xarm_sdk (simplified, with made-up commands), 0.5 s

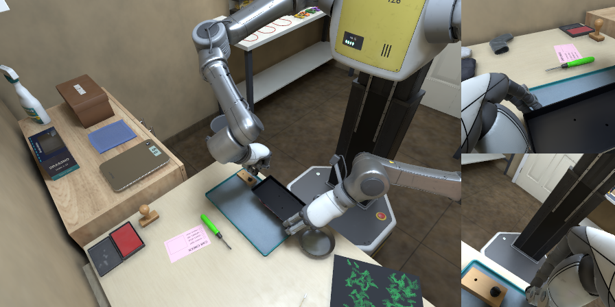R 520 -64 99, -3 -2 -100, -100 0 3, 0, tips 18 45 133, 18 59 134, 7 49 68, -11 47 60. L 521 128 59, -4 -46 -89, -100 -1 4, 82, tips 11 -2 134, 26 -100 136, 7 -101 135, -11 -47 60. Base. Camera 919 392 777, -40 -59 -70, -77 63 -8
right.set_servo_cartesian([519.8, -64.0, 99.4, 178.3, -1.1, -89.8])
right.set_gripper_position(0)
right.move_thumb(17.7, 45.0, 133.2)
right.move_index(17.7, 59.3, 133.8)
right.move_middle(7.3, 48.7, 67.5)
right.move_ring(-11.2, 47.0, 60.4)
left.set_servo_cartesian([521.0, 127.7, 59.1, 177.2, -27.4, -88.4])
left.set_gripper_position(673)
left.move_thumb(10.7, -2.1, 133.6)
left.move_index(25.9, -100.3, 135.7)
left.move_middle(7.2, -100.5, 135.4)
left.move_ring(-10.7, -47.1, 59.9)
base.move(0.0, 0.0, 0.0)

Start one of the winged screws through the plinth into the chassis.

right.set_servo_cartesian([533.2, 43.0, 98.7, 174.8, -3.3, -89.7])
right.move_thumb(17.7, 54.1, 129.5)
right.move_index(19.3, 52.3, 131.0)
right.move_middle(7.3, 48.7, 67.4)
right.move_ring(-11.2, 47.1, 60.4)
left.set_servo_cartesian([521.1, 128.0, 59.1, 177.2, -27.5, -88.4])
left.set_gripper_position(551)
left.move_thumb(11.7, -34.0, 131.6)
left.move_index(24.6, -85.0, 136.5)
left.move_middle(6.9, -85.0, 134.3)
left.move_ring(-10.6, -46.5, 60.3)
base.move(0.1, 0.0, 0.0)
